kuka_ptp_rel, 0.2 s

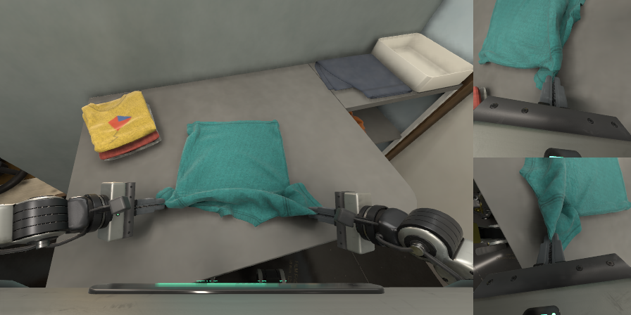R joints -39 47 -3 138 -137 50 -66, 265 -190 807, 42 46 -78, 88 0 47, 3. L joints 33 83 -86 133 -155 19 -19, 285 193 812, 39 -54 -74, -88 0 -47, 3. Torso joints 417. Base. Head 0 56. Camera 111 0 1278, 56 0 -83, 0 -100 0

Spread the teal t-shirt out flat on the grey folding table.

R: GRIP(0.0)
L: PTP_REL {A1 2.83, A2 1.39, A3 -1.46, A4 0.46, A5 8.90, A6 0.66, A7 -6.67}
L: GRIP(33.8)
